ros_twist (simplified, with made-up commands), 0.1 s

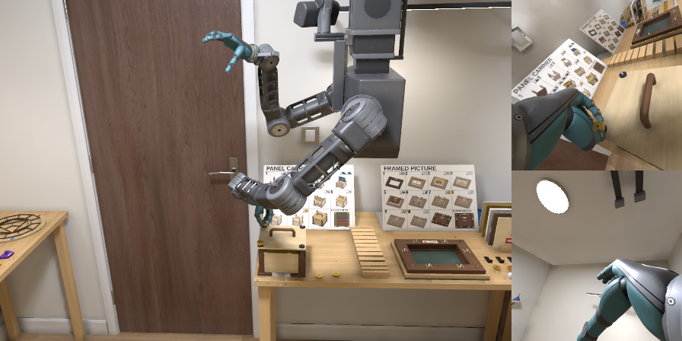R 503 91 835, 53 77 -34, 48 6 88, 96, tips 15 -12 123, 21 106 124, 4 106 125, -13 107 122. L 386 -56 145, 1 -1 -100, 66 75 0, 11, tips 18 -36 122, 25 -64 125, 3 -60 123, -11 -43 56. Base. Camera 210 1599 992, 11 -93 -35, -99 -11 -3

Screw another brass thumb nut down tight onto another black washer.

right_twist: {linear: {x: 0.000, y: 0.000, z: 0.000}, angular: {x: 0.00, y: 0.00, z: 0.00}}
right_gripper: {position: 0.096}
right_thumb: {thumb_x: 0.000, thumb_y: 0.000, thumb_z: 0.000}
right_index: {index_x: 0.000, index_y: 0.000, index_z: 0.000}
right_middle: {middle_x: 0.000, middle_y: 0.000, middle_z: 0.000}
right_ring: {ring_x: 0.000, ring_y: 0.000, ring_z: 0.000}
left_twist: {linear: {x: 0.000, y: 0.000, z: 0.000}, angular: {x: 0.07, y: 0.02, z: -0.35}}
left_gripper: {position: 0.000}
left_thumb: {thumb_x: 0.000, thumb_y: 0.000, thumb_z: 0.000}
left_index: {index_x: 0.000, index_y: 0.000, index_z: 0.000}
left_middle: {middle_x: 0.000, middle_y: 0.000, middle_z: 0.000}
left_ring: {ring_x: 0.000, ring_y: 0.000, ring_z: 0.000}
cmd_vel: {linear: {x: 0.000, y: 0.000}, angular: {z: 0.00}}
